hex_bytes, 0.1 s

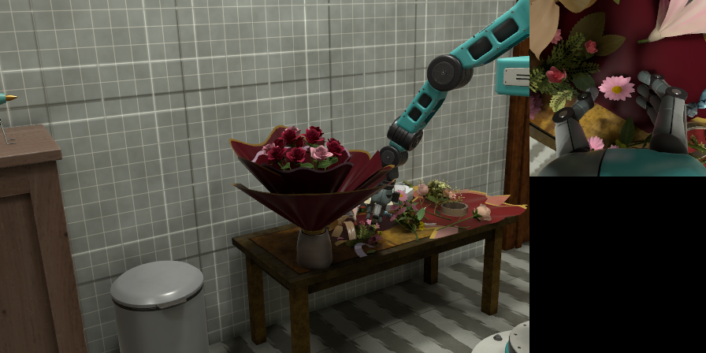R 322 581 1560, -25 96 9, 27 -2 96, 52, tips 0 -34 122, 19 32 123, 0 33 123, -19 32 123. Camera 604, -1 25 97, 100 6 0

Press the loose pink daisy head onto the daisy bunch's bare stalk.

803803805800800800803800800800800800800800800800800800800
